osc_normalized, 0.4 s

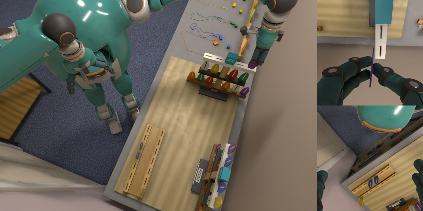R 263 -16 380, 0 0 -100, -19 98 0, 126, tips 0 -75 146, 12 74 147, -12 74 147. L 410 556 352, 16 6 -98, -67 74 -7, 0, tips 0 9 145, 12 -4 146, -12 -5 146. Base. Camera 664 57 985, -34 15 -93, 41 91 -1

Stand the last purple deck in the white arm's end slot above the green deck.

[0.000, 0.000, 0.000, 0.000, 0.000, 0.000, -1.00, 0.000, 0.000, 0.000, 0.000, 0.000, 0.000, 0.000, 0.000, 0.000, -0.034, 0.099, -0.068, -0.008, -0.001, 0.076, 1.00, 0.000, 0.000, 0.000, 0.000, 0.000, 0.000, 0.000, 0.000, 0.000, 0.000, 0.000, 0.000]
